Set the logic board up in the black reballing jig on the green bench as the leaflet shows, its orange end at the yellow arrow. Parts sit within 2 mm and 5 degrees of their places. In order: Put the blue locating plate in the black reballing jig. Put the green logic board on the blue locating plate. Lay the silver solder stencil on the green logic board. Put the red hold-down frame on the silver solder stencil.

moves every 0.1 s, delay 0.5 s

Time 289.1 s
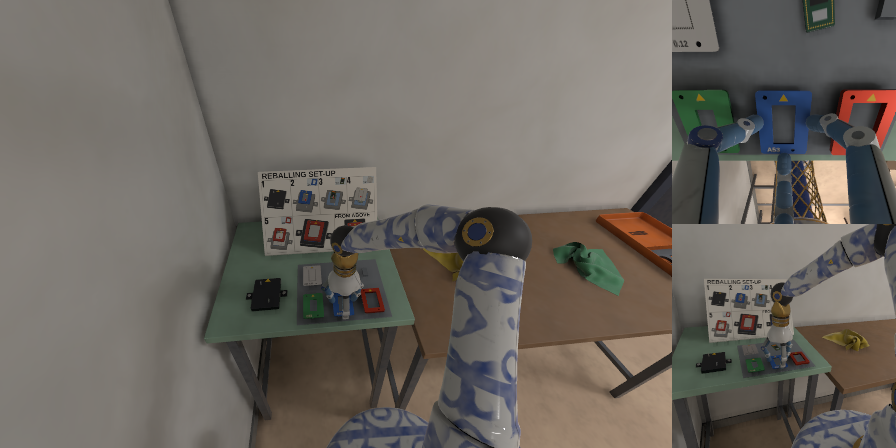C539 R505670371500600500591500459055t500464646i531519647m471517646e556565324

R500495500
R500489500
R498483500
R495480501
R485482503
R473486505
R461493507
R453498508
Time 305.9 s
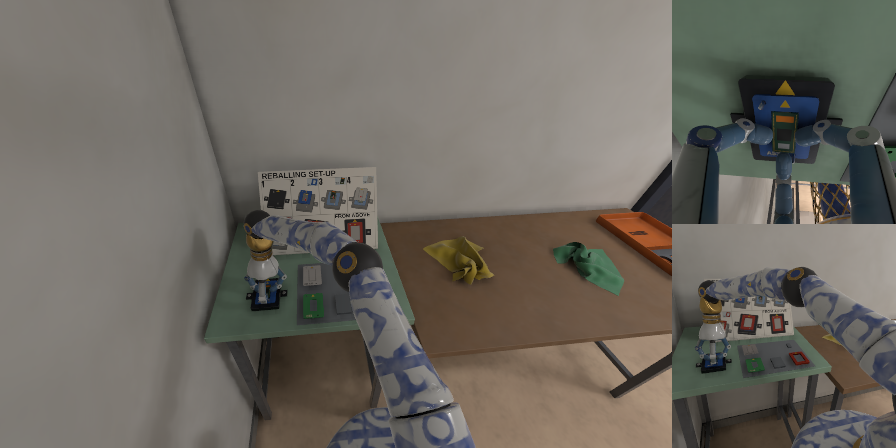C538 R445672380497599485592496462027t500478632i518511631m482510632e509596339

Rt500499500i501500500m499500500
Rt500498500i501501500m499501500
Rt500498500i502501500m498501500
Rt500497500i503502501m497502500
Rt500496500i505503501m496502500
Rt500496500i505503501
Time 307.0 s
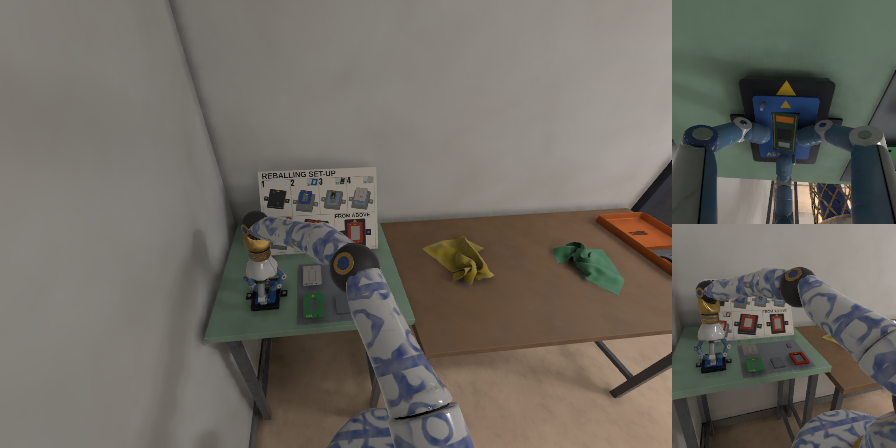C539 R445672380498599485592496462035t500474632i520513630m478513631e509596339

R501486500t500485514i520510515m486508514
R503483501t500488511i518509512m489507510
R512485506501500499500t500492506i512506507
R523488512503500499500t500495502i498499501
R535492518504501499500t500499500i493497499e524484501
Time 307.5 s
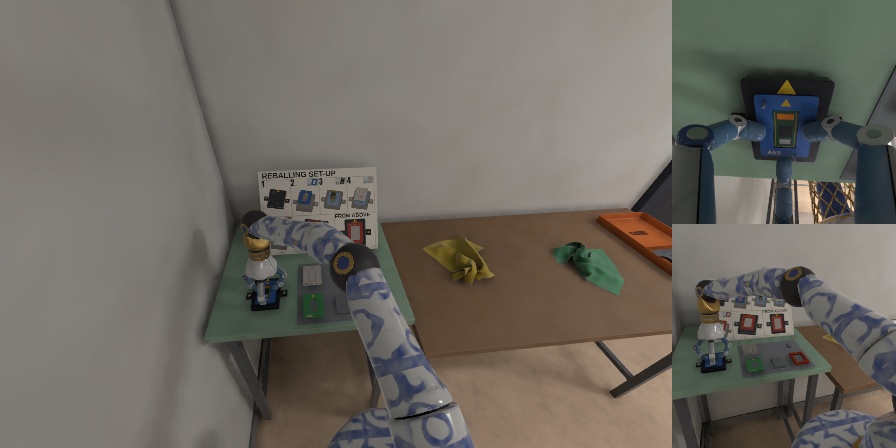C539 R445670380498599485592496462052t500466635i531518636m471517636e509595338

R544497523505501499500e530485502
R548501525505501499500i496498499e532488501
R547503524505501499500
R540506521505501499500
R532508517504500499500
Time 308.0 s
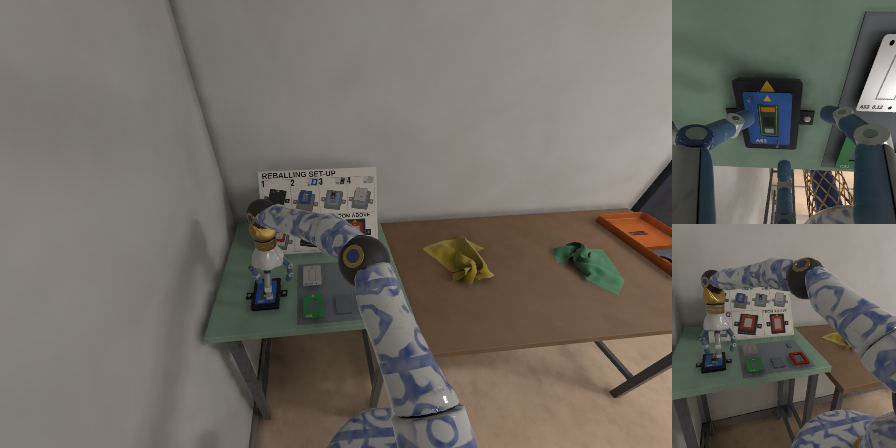C539 R454663385499599489592497461080t500453647i544525648m460523646e516589338

R521507510
R511505505501500500500
hold
R501500501
hold
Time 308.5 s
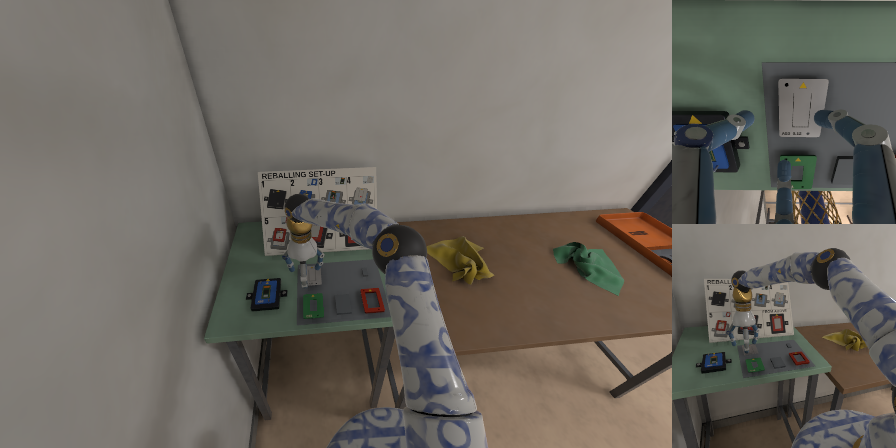C539 R477666397500600498591500459077t500454647i540523647m460524646e531585339

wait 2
R499501499
R499503499
R499506500
R499508500500501500500
R499509500
R499509499
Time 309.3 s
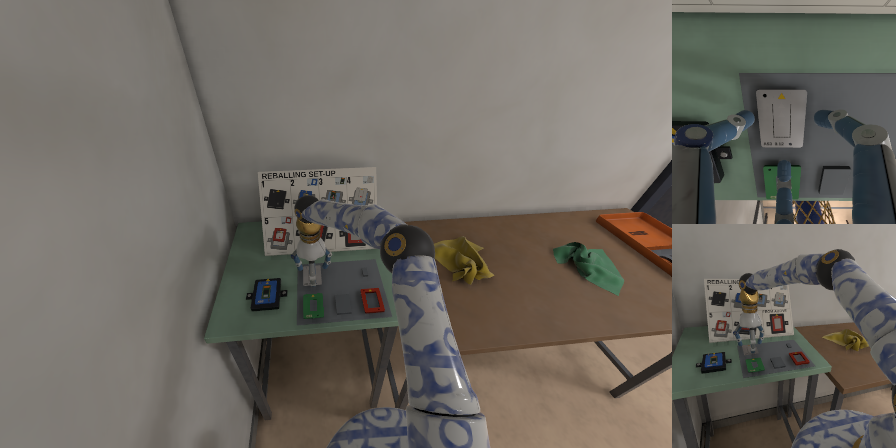C539 R480667399500600499591500459077t500454647i540523647m460524646e533586340

R500508500
R500505500
R500504500
hold
Rt500506496i495497497m504497497
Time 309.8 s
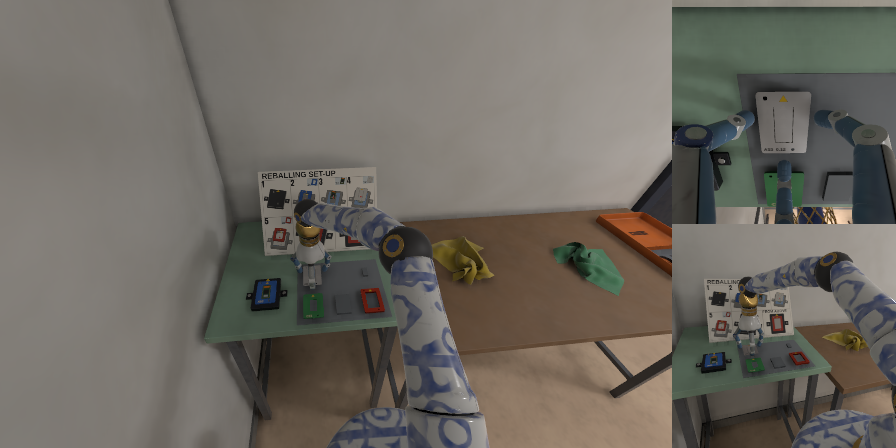C539 R479671399500600499591500459077t500454647i540523647m460524646e532588340

Rt500510491i490494490m509494490
Rt500512488i488493488m512492487
Rt500510494i499499500m507496495
Rt500506501i498497503m500500504
Rt500504501i493495500m505497501
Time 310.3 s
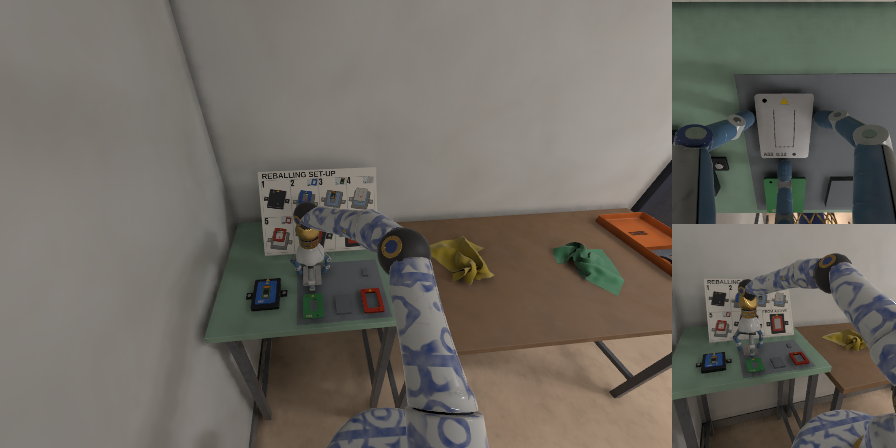C538 R479672399500600499591499459076t500454647i540523646m460524646e532588341

Ri493495497m506496498
hold
hold
hold
R501497500
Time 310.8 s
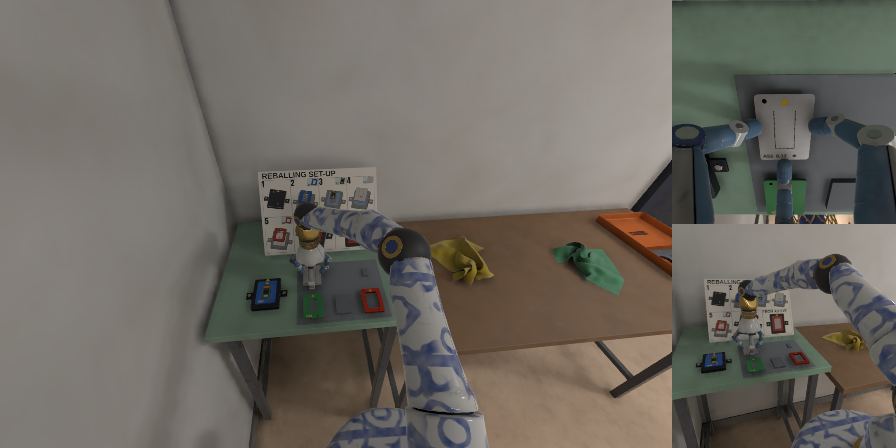C538 R479672399500600499591500459056t500465639i532519640m470518639e532588341

R501491500
R499484499
R494481497
R484483491
R473487486
R463493480
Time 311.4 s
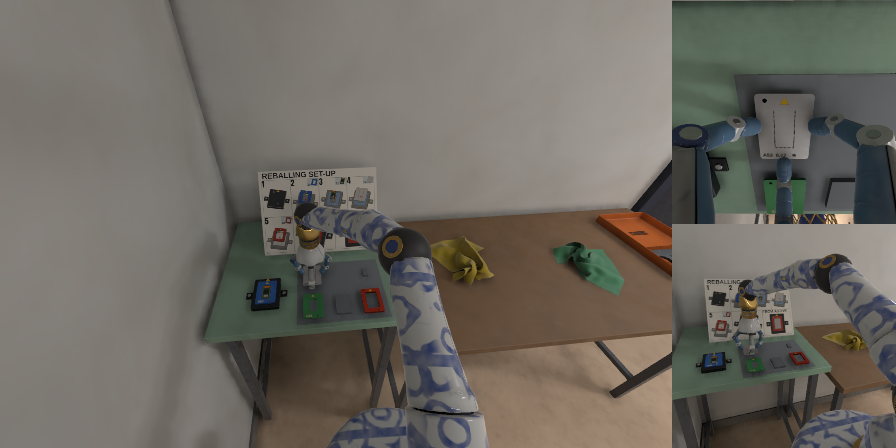C539 R479672399500600499591500459056t500464639i532519639m470517638e532587340

R456498477
R455501476
R457503477
R464505480
R472506484
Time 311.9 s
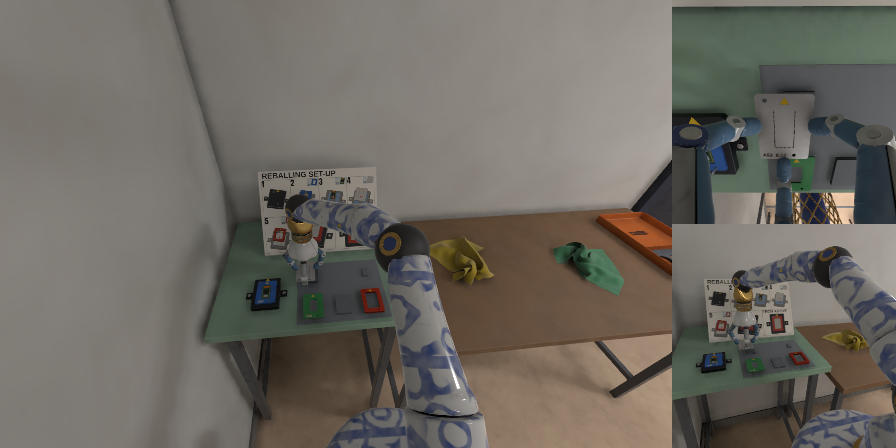C539 R470664394500600499591500459056t500464639i532519639m470517638e526584338

R482505490
R490503495
hold
hold
hold
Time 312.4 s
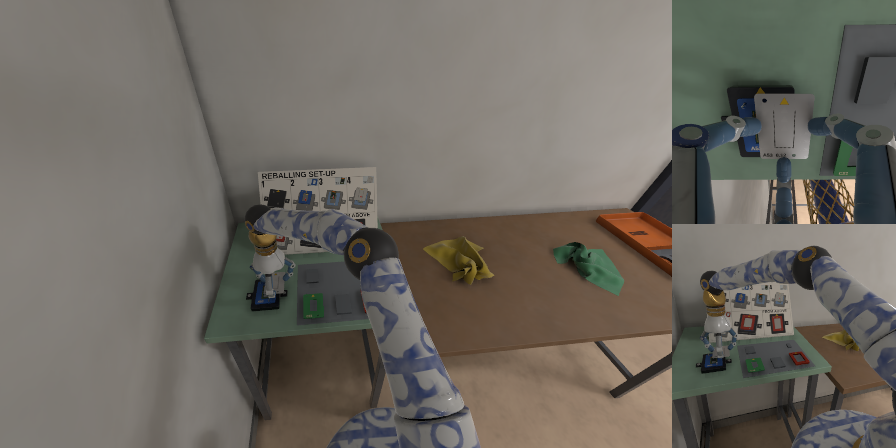C539 R449665382500600499591499459056t500464639i532519639m470517638e513586336

hold
hold
hold
hold
R500501499
R500503499500499500500
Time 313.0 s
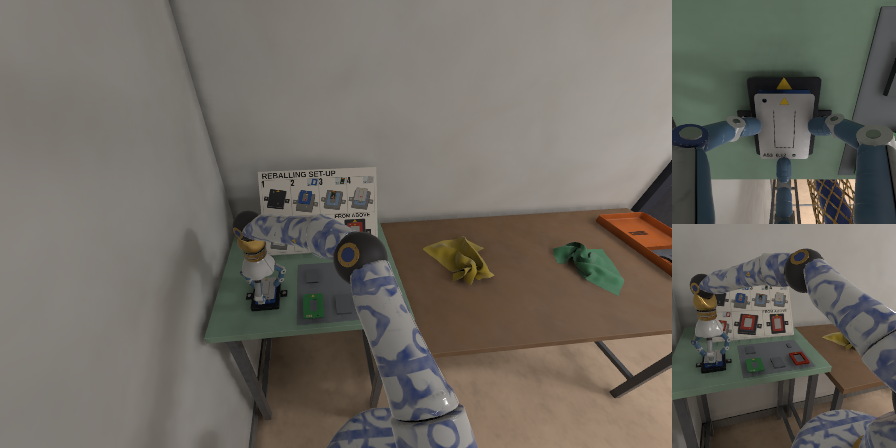C539 R445666380500600499591500459056t500464639i532519639m470517638e511586336

R500505500
R500505500
R500505500
R500505500
R500504500
R500504500
R500503500
hold
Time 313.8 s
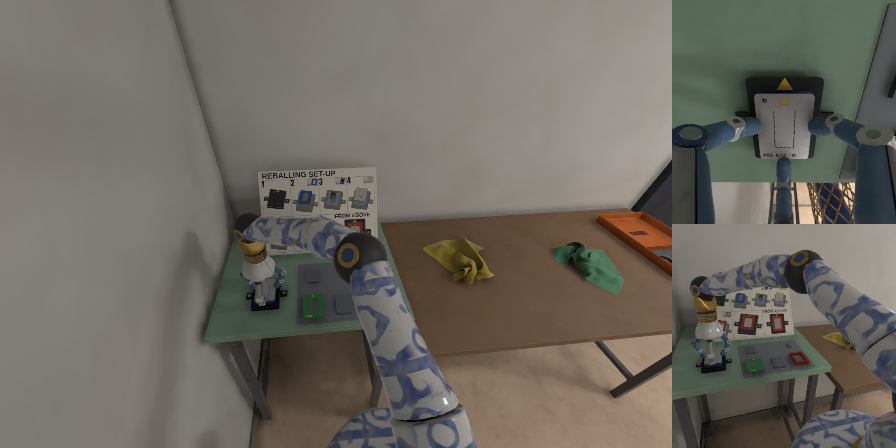C539 R445668380500600499591500459056t500464639i532519639m470517638e511588336

hold
R501502499500500500500
hold
R500502500
hold
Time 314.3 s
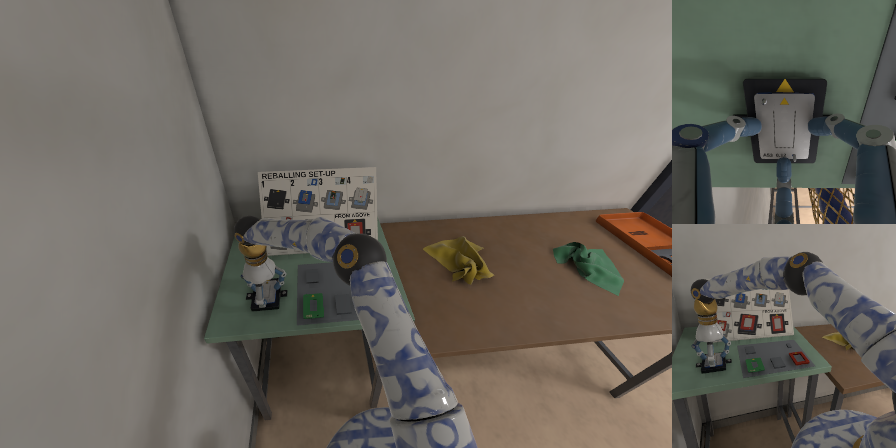C538 R444670380500600499591500459056t500464639i532519639m470517638e511588337

hold
R500500500500500500500
hold
hold
hold
Rt500505498
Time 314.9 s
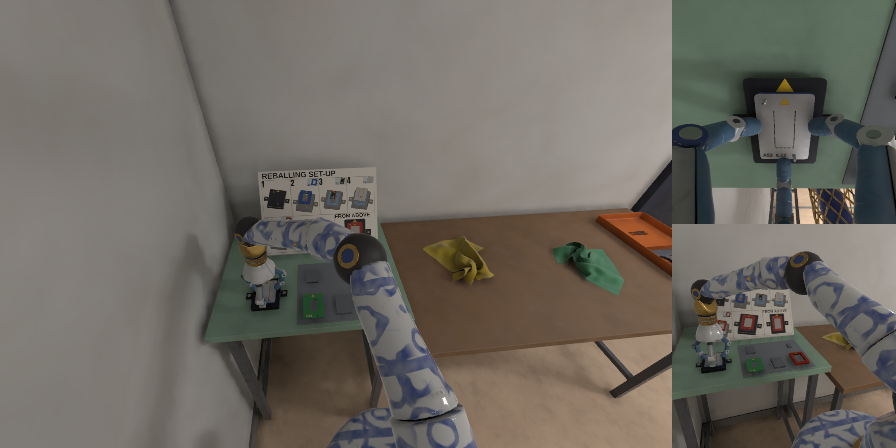C539 R445670380500600500591500459056t500464639i531519639m470517638e511588337

Rt500502500i497497500m502499500
Rt500499502i502500503m497502503
Rt500497504i504501505m495503505
Rt500496503i505501504m494504504
Rt500497502i506502504m495503503
Rm498501501
Ri507502504
Rt500499501i508502504
Ri509502504
R501503501t500496504i513505506m497501503
R501500501t500493503i518507506m494503503
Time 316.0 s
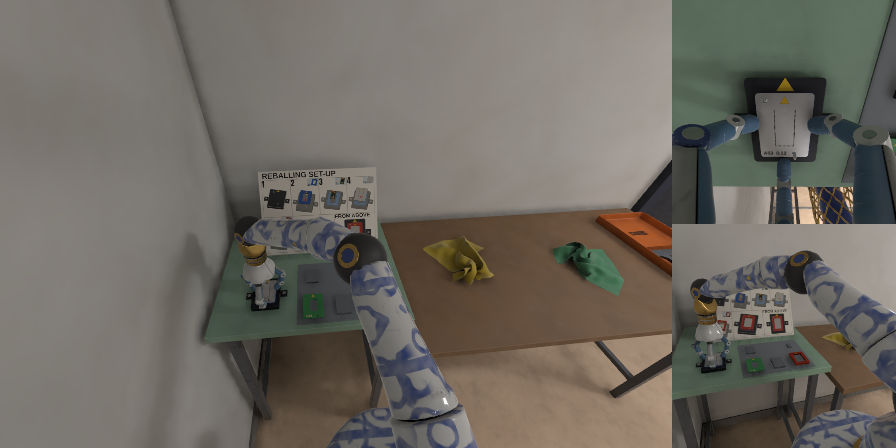C538 R444670380500600500591500459063t500460643i532519641m464521643e511588336

R501496501i520508505
R501492501i514507502
R505486499i498500499m499501500
R515486498i493498498
R527490498i492497498
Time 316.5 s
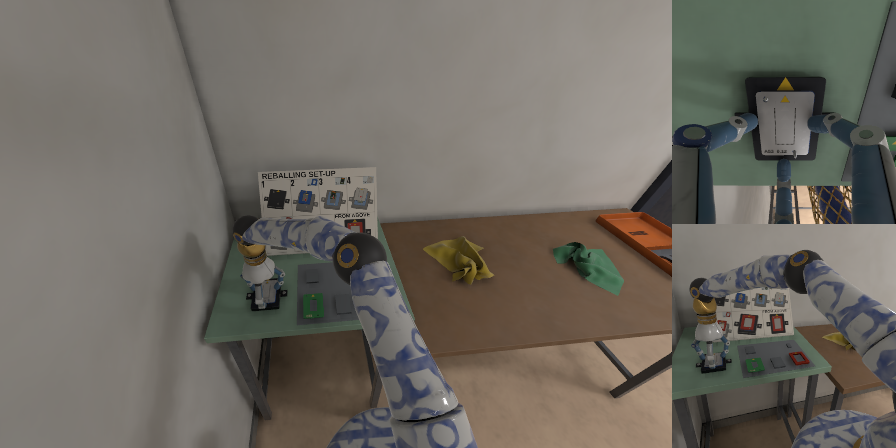C538 R444669380500600500591500459072t500456646i537521646m461522646e511587336

R538495497
R547499496
R553500496
R555499496
R555499495
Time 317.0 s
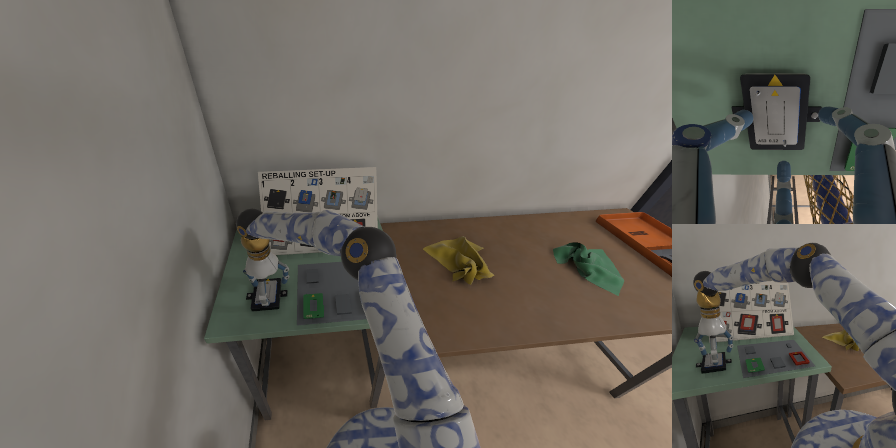C539 R451663379500600500591500459081t500453646i544525647m458524646e518581335

R556500495
R556500496
R555499496
R555499496
R554501496
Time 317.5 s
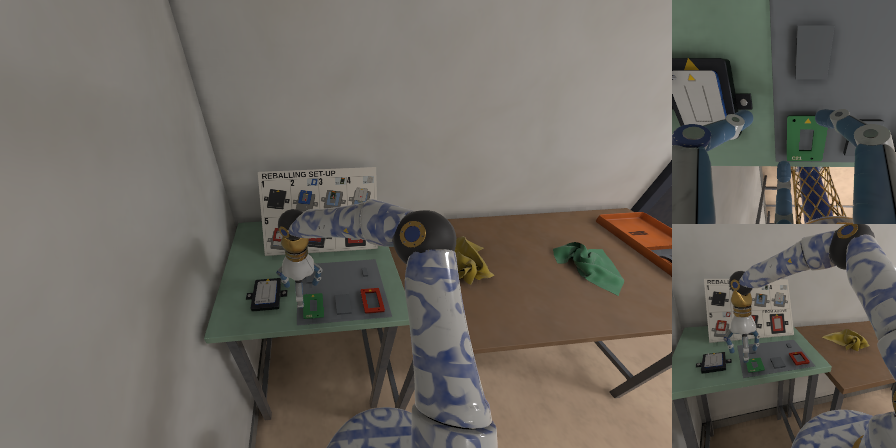C539 R479663378499600500591501459080t500453646i542524646m458524646e540570331

R551503496499500499500
R544505497
R535508497
R525508498
R515505499
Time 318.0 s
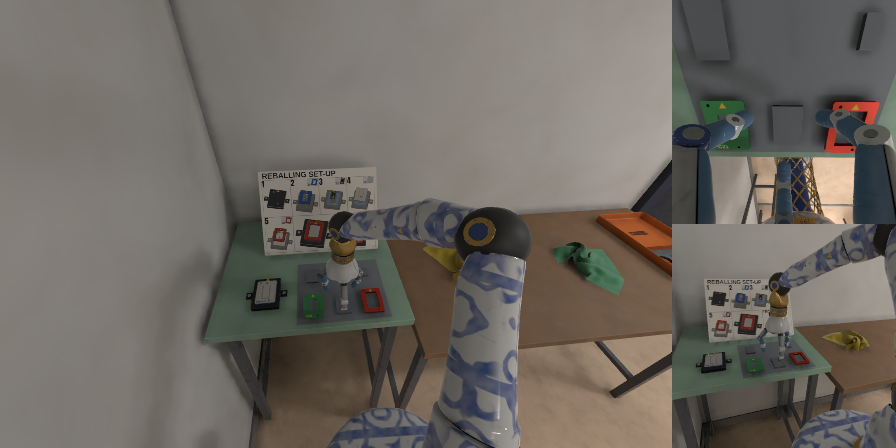C539 R509663376499600500591501459080t500453646i542524646m458524646e560564322

R508502500
R503501500
hold
hold
hold
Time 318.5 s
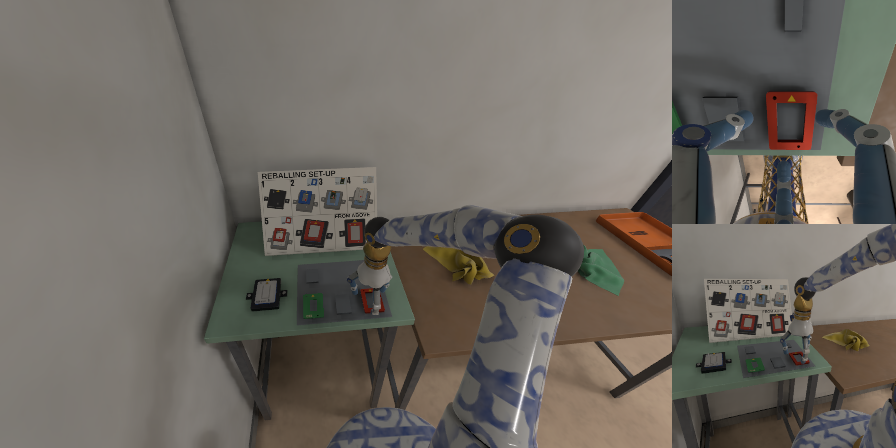C539 R526667375500600499591500459080t500453646i542524646m458524646e569564317

hold
R500502500
R500505499
R499508499500501500500
R499509500
R500509500
R501507500
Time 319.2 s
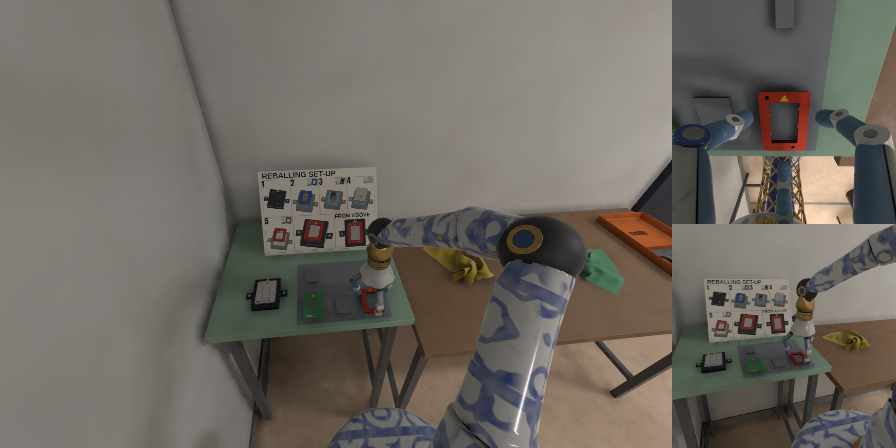C539 R527667375500600499591500459080t500453646i542524646m458524646e569564318

R500504500
hold
hold
Rt500503500i498499500m502499500
Rt500508495i493496495m507496495
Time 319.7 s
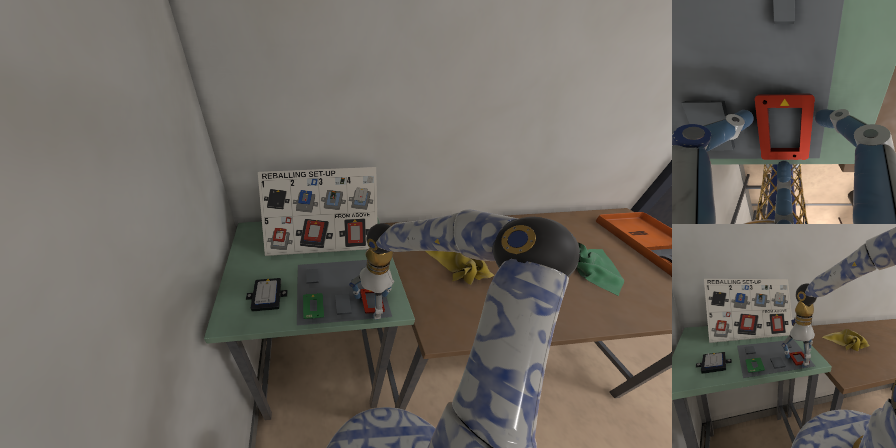C539 R527672375500600499591500458080t500453646i542524646m458524646e569566319

Rt500511491i490494491m510494491
Rt500509492i494496494m506496494
Rt500503500i497498501m502499501
Rt500505503i492495502m507496502
Rt500509501i486491499m512493499
Rt500511498i485490496m514492497
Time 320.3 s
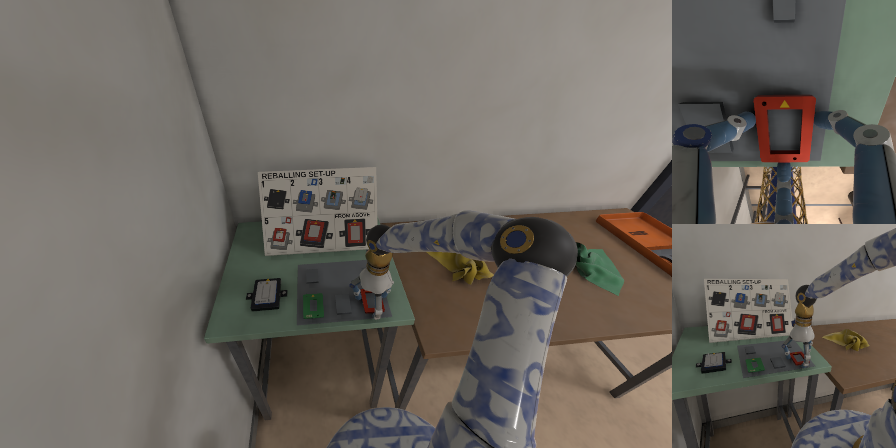C539 R527672375500600499591500458067t500459642i537521642m464521642e569566320

hold
Rt500511497
hold
hold
R500495500
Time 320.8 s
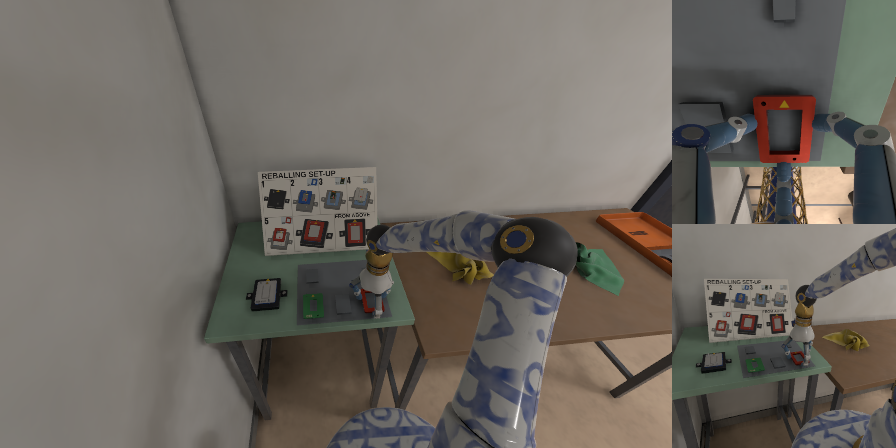C539 R527672375500600499591500458065t500460643i535521643m466519643e569566320

R500490500
R499484500
R495481500
R484483501
R472488502
R461494504i487490496m512494497
R453498504
R448500504
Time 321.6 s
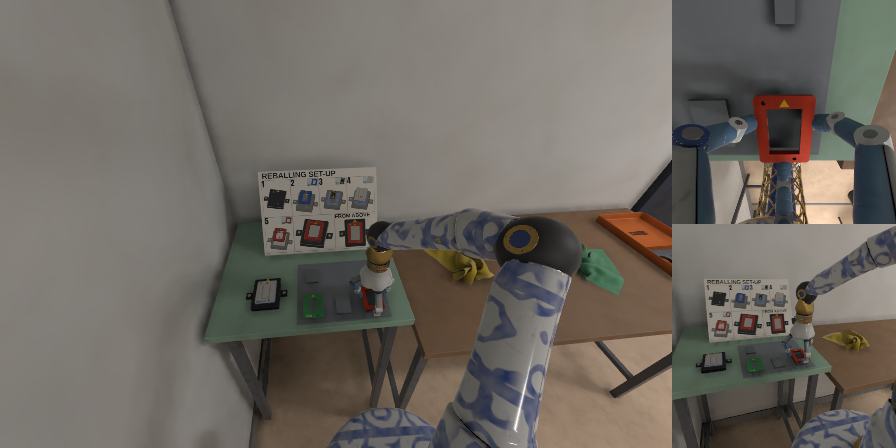C539 R527667375500600500591500458065t500460643i535521643m466519643e568563317

R447500504
R447499505
R447500504
R447500504
R447500504
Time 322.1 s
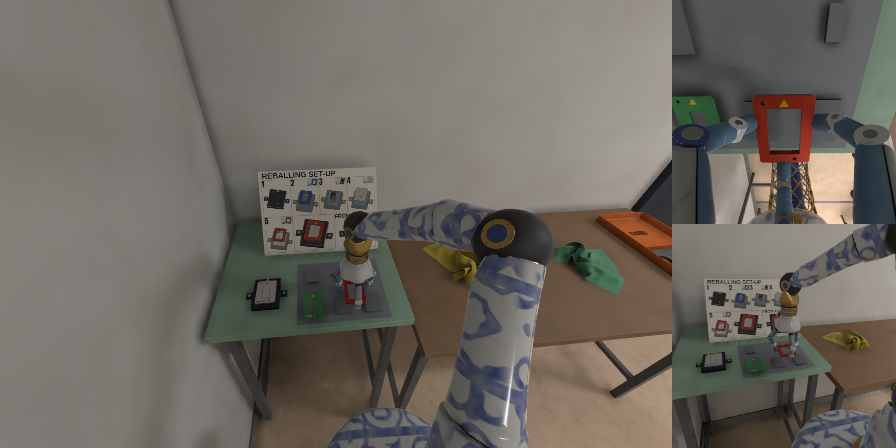C539 R507663376500600499591499458065t500459643i536521643m466520643e556565324

R447500504
R448500505
R451501504
R456504504
R464506503
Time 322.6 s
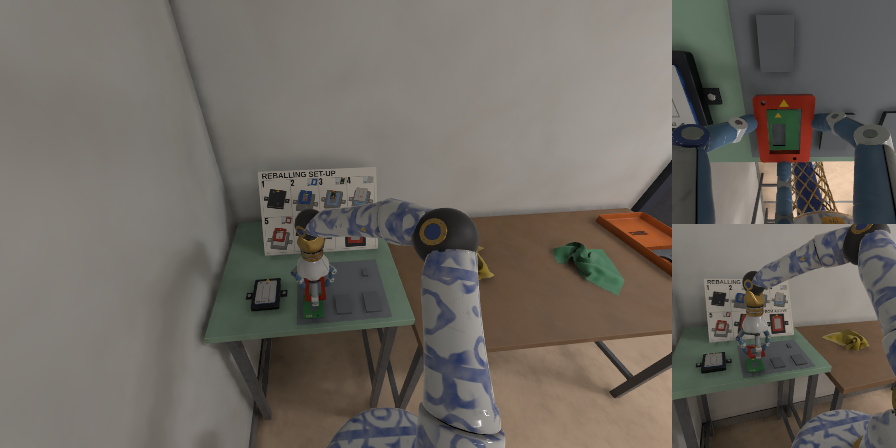C539 R478663378501600499591499458065t500459643i536520643m466520643e537572333

R472506502
R483504502i487489496m511493497
R492502501500499500500
R497500501
R499500500
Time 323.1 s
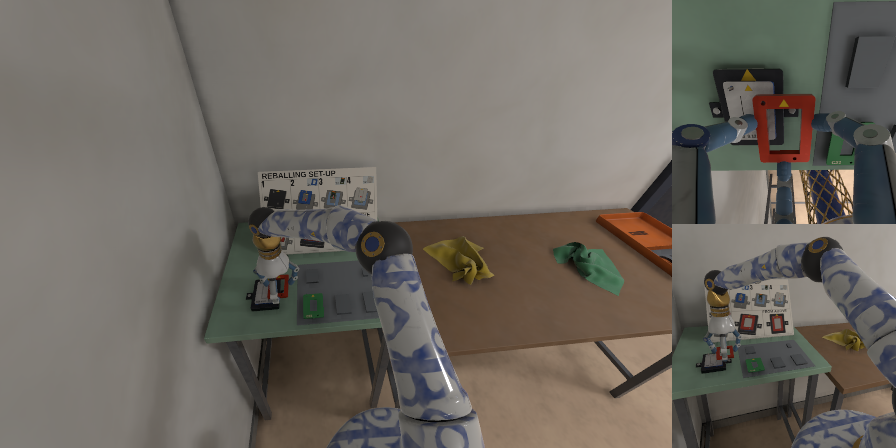C539 R451664379501600499591499459065t500459643i536520643m466520643e516584336

hold
hold
hold
hold
hold
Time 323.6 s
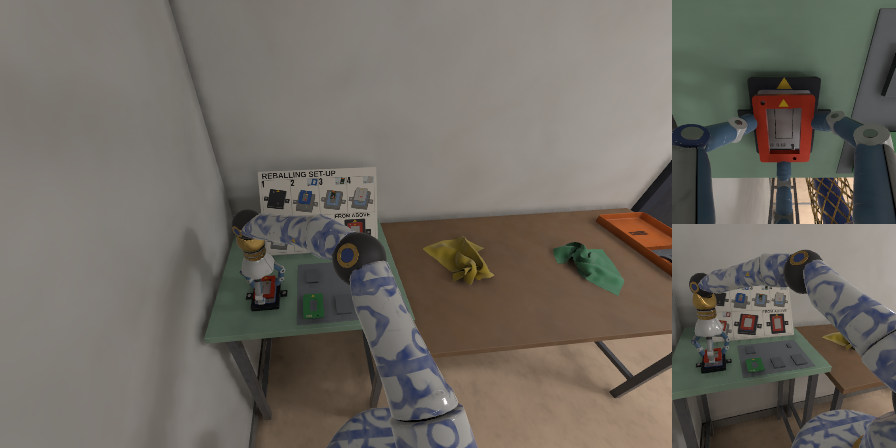C539 R444666380501600498591499459065t500459643i536520643m466519643e511587336

R500500500
R500502500500501500500
R500503499
R501503499500501501500
R501503500
R500503500
R500504500
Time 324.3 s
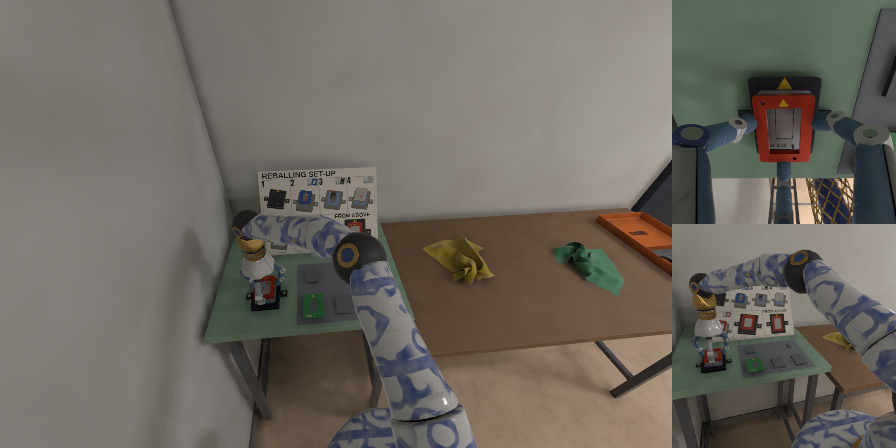C539 R445666380501600499591499459065t500459643i536520643m466519643e511587336

R500504500
R500504500t500512497m510493497
R500504500
R500503500
hold
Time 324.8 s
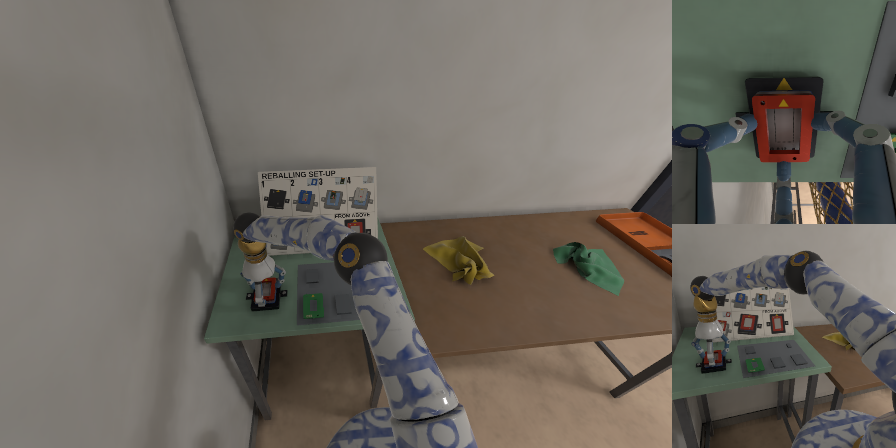C539 R445668380500600499591500458065t500459643i536520643m466519643e511588336

R500502500
R500502500500500500500
hold
hold
R500500500500500500500
hold
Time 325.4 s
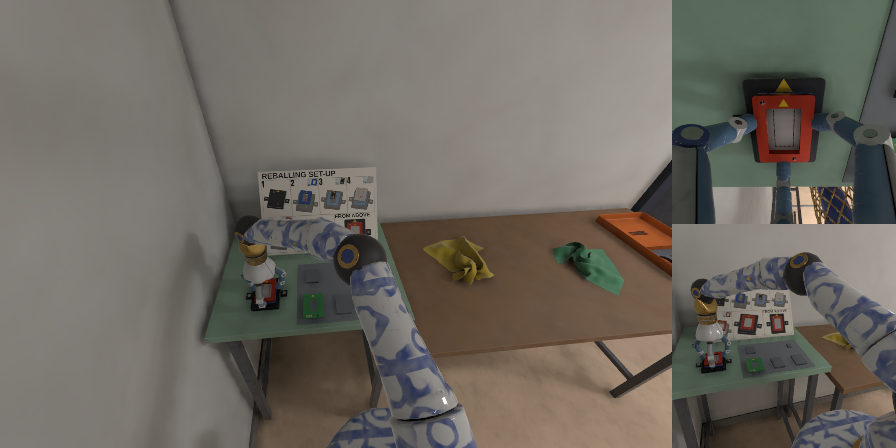C538 R445670380500600499591500458064t500459643i536520643m466519643e511588337

hold
hold
Rt500507499i492494498m506496499
Rt500501500i499499500m501499500
Rt500499501i501500501m499500501
Rt500499502i501501502m499501502
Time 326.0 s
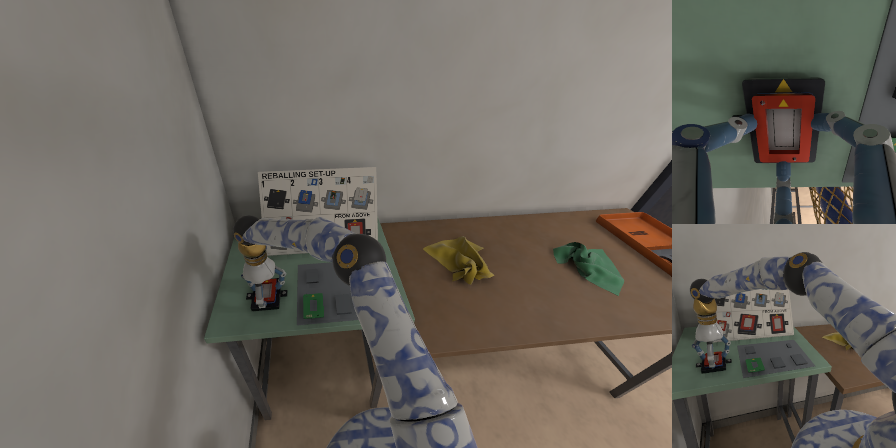C539 R445670380501600499591499458065t500459643i536520643m466519643e511588337

Rt500498503i501501503m498501503
Ri501501503
Rm498501502
Rt500499501i502501502m498501502
R500502500t500495501i506503502m494503502
R500499500t500489500i512507501m487508501
R500494500t500486499i518510500m481512500
R501486500t500491499i517510499m482511499
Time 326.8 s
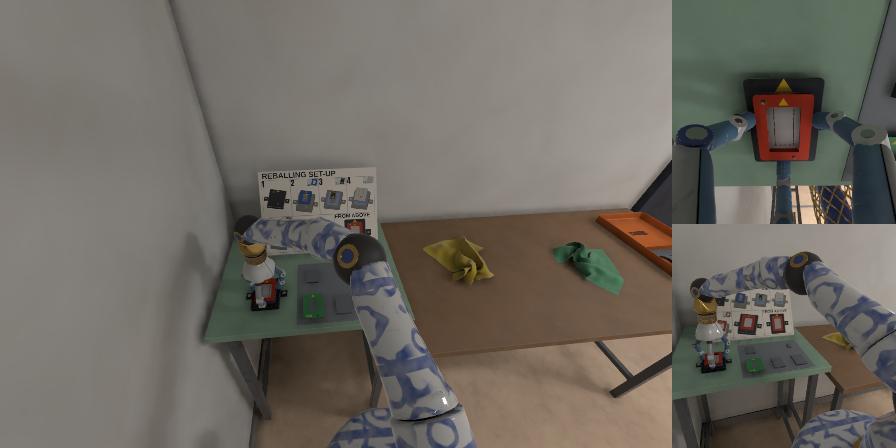C538 R445669380500600499591499458069t500456647i537521646m465520646e511588337

R501480498501500502500i505503499m494504499
R503478496504500504500i498499499m501499499
R505478494507500506500m504498500
R507480491510500508500i497499500
R508482489512500509500
R508482488513500510500
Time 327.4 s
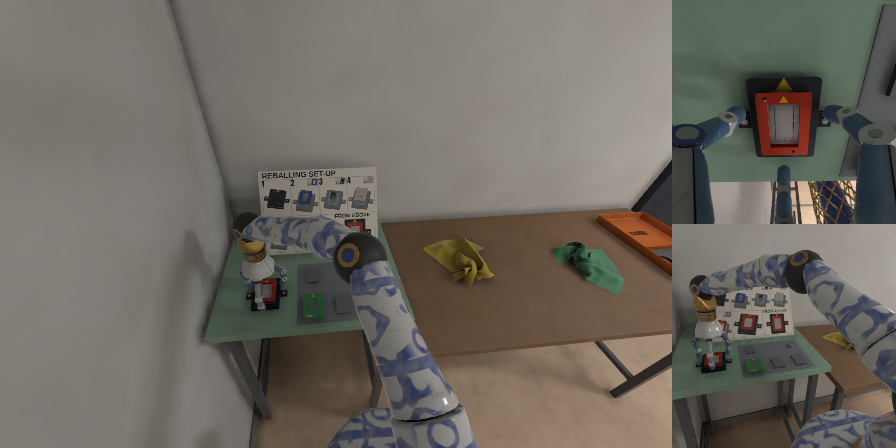C539 R445665380500600500591500458106t500442646i555531647m446531647e512585336

R508483488513500511500
R509484488513499511500
R509484488512499510500
R509484488512500510500
R508485488513500510500
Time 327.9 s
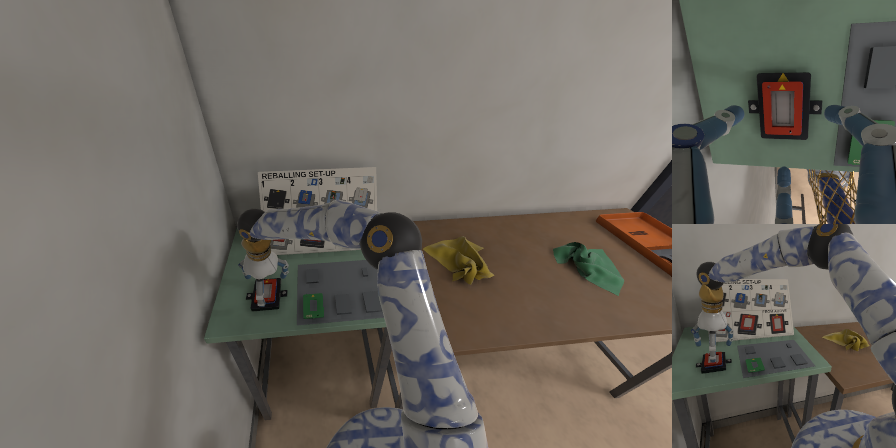C539 R448654376486598518589520459101t500442646i550529646m449529646e527566327

R508486488513500510500
R508486489511500509500
R507490490509500507500
R507495491506500505500
R506496492506500505500
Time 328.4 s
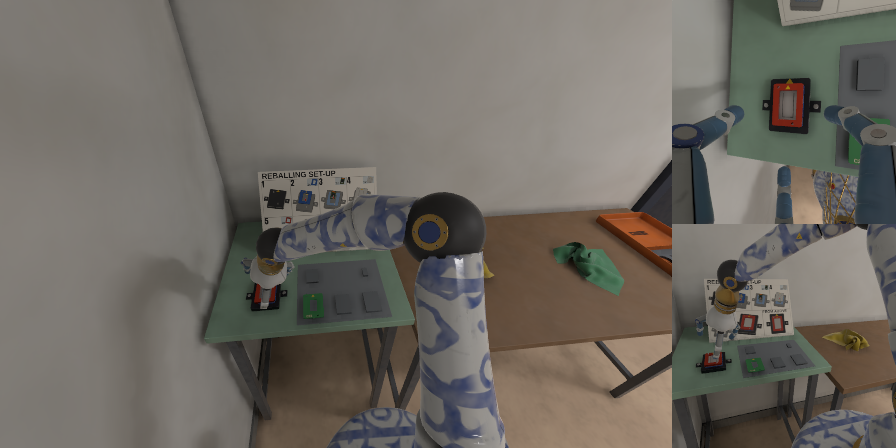C539 R452645371468585541583547468101t500442646i550529646m449529646e533548309

R506493494508500506500e520500503
R504492494509499507500e519501504
R502494494507499506500e516502505
R501496497504500505500e511502504
R500498499
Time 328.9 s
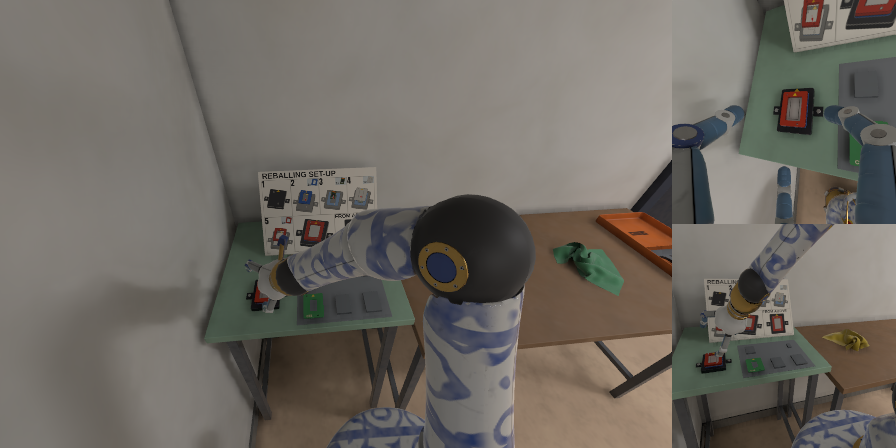C538 R456639367457571556575563479101t500442646i550529646m449529646e533541295

R500499500501500501500
hold
hold
hold
hold
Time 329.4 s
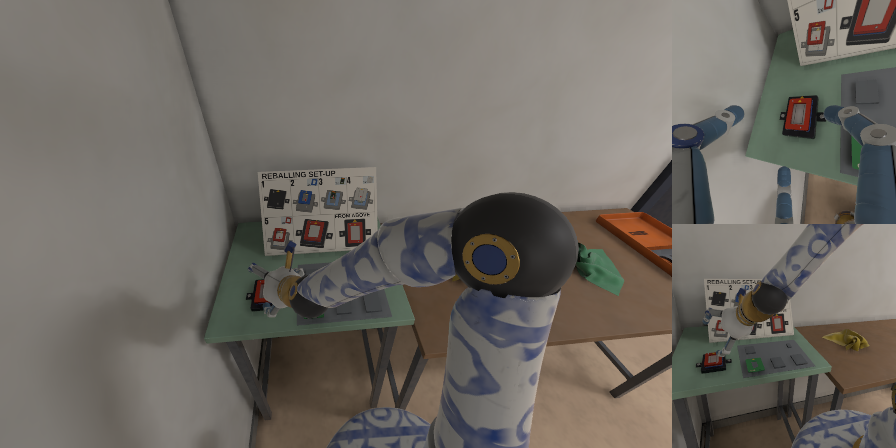C539 R457635364450559563568572487101t500442646i550529646m449529646e539541296

hold
hold
hold
hold
hold
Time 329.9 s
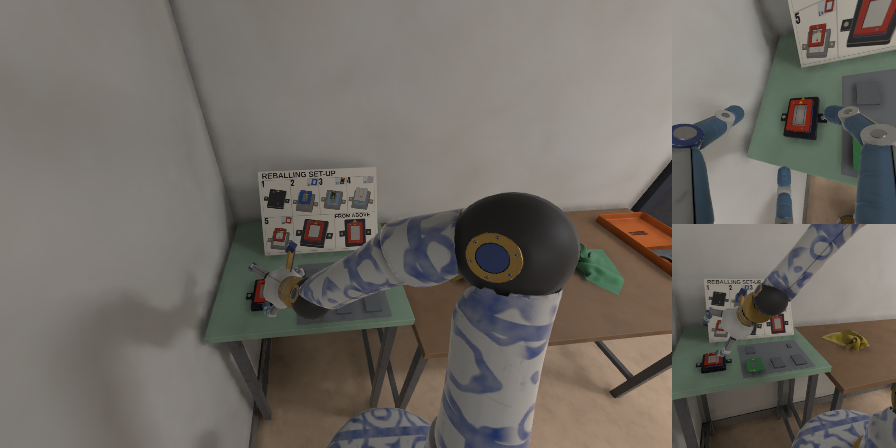C539 R457635364449558564567573487101t500442646i550529646m449529646e539541296

hold
hold
hold
hold
hold
